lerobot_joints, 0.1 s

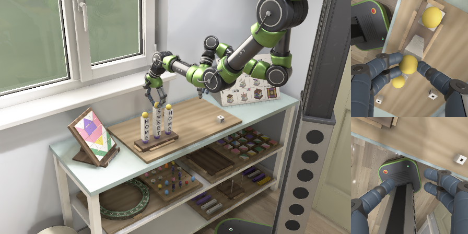R joints 12 -12 120 42 -106 100, 383 -214 278, 0 0 -100, -16 -99 0, 43, tips 0 -31 145, 12 29 147, -12 29 146. L joints -34 31 61 -9 -62 -161, 586 -105 241, -16 5 -99, 94 -29 -17, 19, tips 0 18 145, 12 -18 146, -12 -17 146. Torso joints 824. Base. Camera 104 1421 1075, 21 -84 -49, -96 -26 3
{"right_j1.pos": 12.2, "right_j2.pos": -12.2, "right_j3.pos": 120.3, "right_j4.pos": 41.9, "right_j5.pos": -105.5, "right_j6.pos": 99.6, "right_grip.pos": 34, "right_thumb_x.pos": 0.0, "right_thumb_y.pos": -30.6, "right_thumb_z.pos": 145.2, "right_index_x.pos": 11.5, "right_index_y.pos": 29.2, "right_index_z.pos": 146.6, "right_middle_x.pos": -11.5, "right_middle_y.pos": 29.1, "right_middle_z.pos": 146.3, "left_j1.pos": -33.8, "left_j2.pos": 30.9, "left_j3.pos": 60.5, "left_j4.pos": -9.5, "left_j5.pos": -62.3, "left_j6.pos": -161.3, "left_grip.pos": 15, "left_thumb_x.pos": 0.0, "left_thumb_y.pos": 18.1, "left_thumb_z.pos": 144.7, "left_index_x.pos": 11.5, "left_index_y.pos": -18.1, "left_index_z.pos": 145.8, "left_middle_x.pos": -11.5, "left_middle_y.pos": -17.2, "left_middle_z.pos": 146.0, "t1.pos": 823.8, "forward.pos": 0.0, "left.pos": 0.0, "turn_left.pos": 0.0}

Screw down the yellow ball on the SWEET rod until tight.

{"right_j1.pos": 12.3, "right_j2.pos": -12.2, "right_j3.pos": 120.4, "right_j4.pos": 41.9, "right_j5.pos": -105.5, "right_j6.pos": 99.5, "right_grip.pos": 34, "right_thumb_x.pos": 0.0, "right_thumb_y.pos": -30.5, "right_thumb_z.pos": 145.3, "right_index_x.pos": 11.5, "right_index_y.pos": 29.3, "right_index_z.pos": 146.6, "right_middle_x.pos": -11.5, "right_middle_y.pos": 29.0, "right_middle_z.pos": 146.3, "left_j1.pos": -33.3, "left_j2.pos": 30.5, "left_j3.pos": 61.4, "left_j4.pos": -5.0, "left_j5.pos": -61.2, "left_j6.pos": -170.4, "left_grip.pos": 3, "left_thumb_x.pos": 0.0, "left_thumb_y.pos": 5.6, "left_thumb_z.pos": 140.2, "left_index_x.pos": 11.5, "left_index_y.pos": -9.6, "left_index_z.pos": 142.8, "left_middle_x.pos": -11.5, "left_middle_y.pos": -8.2, "left_middle_z.pos": 143.0, "t1.pos": 823.9, "forward.pos": 0.0, "left.pos": 0.0, "turn_left.pos": 0.0}
